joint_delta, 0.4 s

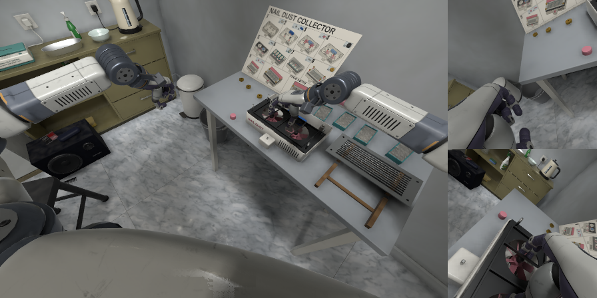R joints 77 36 -81 87 83 -48 -6, 629 -72 66, 5 6 -100, 58 81 8, 65, tips 16 8 125, 24 87 125, 6 87 125, -10 43 56, -22 42 51. L joints 65 72 -64 110 65 -62 32, 557 342 104, 0 0 -100, -99 13 0, 11, tips 17 -29 106, 18 -66 108, 7 -43 74, -10 -40 66, -21 -40 59. Torso joints 600. Base. Head 14 54. Camera 121 18 521, 56 14 -81, 25 -97 0

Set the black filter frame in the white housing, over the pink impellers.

R500500500500499500501507t500495500i500505500m500505500r500499500l500500500 L500500500500500500500501t500501500i500500500m500500500r500500500l500500499 B500500500 E500500
